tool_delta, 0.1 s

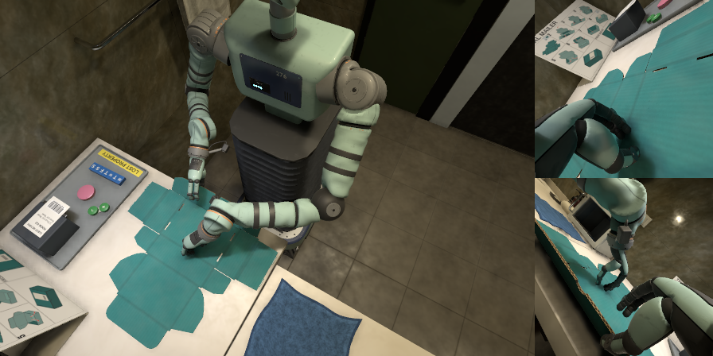R -241 881 443, -8 89 -44, -17 -45 -88, 36, tips 14 13 105, 17 61 105, 4 61 105. L -233 922 281, -1 100 0, 91 1 42, 21, tips 13 -26 102, 17 -59 105, 3 -61 105. Base. Camera 1757, -2 87 49, 100 2 0

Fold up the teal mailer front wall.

R491531503516500499484t498509499i500500500m500500500 L499502511498500500522t499520502i501495501m500498501
